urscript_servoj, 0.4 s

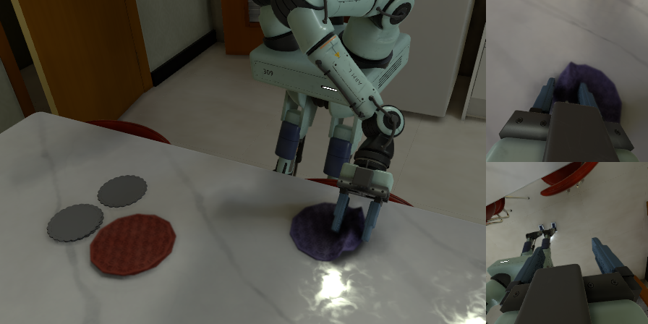R joints 6 -10 -5 104 -20 79 -9, 272 -342 342, 0 0 -100, 0 -100 0, 94. L joints -23 74 -71 115 -26 -60 54, 488 358 25, 78 13 -61, 16 -99 -2, 48. Torso joints 335. Camera 1081 605 659, -61 -52 -59, -61 79 -7
servoj([0.1052, -0.1728, -0.0795, 1.8080, -0.3483, 1.3702, -0.1510]) # right
rq_move(0) # right
servoj([-0.4048, 1.2978, -1.2319, 2.0122, -0.4574, -1.0441, 0.9464]) # left
rq_move(126) # left
set_torso([0.335])

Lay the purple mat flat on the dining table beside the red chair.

servoj([0.1051, -0.1728, -0.0794, 1.8071, -0.3481, 1.3708, -0.1513]) # right
servoj([-0.3609, 1.2777, -1.2593, 1.9956, -0.5054, -1.0598, 0.9489]) # left
rq_move(25) # left
